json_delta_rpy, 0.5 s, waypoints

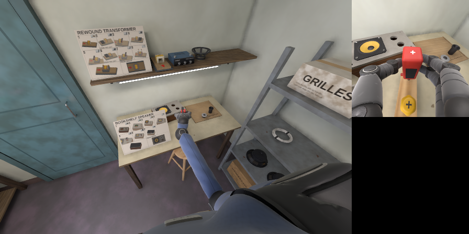R 883 -371 981, 78 -34 -52, -38 -92 3, 35, tips 0 -27 175, 15 30 178, -15 30 178. Base. Head -20 44. Camera 132 -33 1752, 67 -24 -70, -34 -94 0

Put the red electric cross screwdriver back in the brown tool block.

{"arm": {"position": {"x": -2.2, "y": 0.3, "z": -8.0}, "rotation": {"roll": 0.0, "pitch": 0.2, "yaw": 0.1}, "grip": 0.13, "thumb": {"thumb_x": 0.0, "thumb_y": 32.3, "thumb_z": -14.2}, "index": {"index_x": 0.0, "index_y": -28.1, "index_z": -10.1}, "middle": {"middle_x": 0.0, "middle_y": -28.7, "middle_z": -10.2}}, "base": {"forward": -0.2, "left": 0.1, "turn_left": 0.0}}
